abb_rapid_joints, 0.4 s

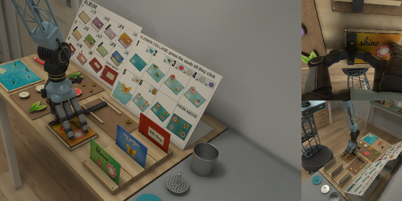R joints -6 62 -1 97 -7 22 110, 719 42 843, -2 -6 -100, -15 -99 6, 14, tips 0 -21 158, 30 110 168, 0 17 161, -30 113 167. Torso joints 702. Base. Camera 110 -757 1666, 67 45 -59, 61 -79 10
MoveAbsJ [-5.7,62.4,-0.9,96.7,-6.7,22.5,109.9], vmax, fine, tool0;
g_MoveTo 14.2;
Set_thumb [0.0,-20.8,158.1];
Set_index [30.3,110.1,167.8];
Set_middle [0.0,16.7,160.8];
Set_ring [-30.3,112.7,167.0];
Set_torso [701.8];
Set_base [0.0,0.0,0.0];

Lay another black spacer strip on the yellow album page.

g_MoveTo 16.2;
Set_thumb [0.0,-21.8,158.1];
Set_middle [0.0,17.7,160.8];
Set_ring [-30.3,113.7,167.0];
Set_base [-0.2,0.0,0.0];
